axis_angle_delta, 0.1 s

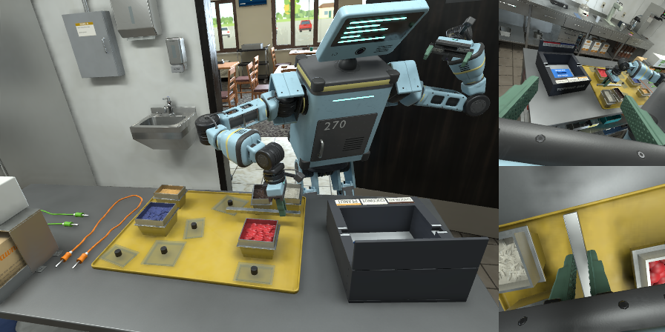R 402 -364 67, 6 16 -99, 93 -37 0, 16. L 235 286 481, 61 -73 -30, -72 -67 19, 110. Base. Camera 1200 -570 653, -89 12 -44, 17 98 -7

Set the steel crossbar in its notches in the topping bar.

right position: 1.4 2.0 4.8; rotation: 0.00 0.00 1.00 1.0; gripper: 0.0
left position: 0.0 0.0 0.0
base: 0.0 0.0 0.0
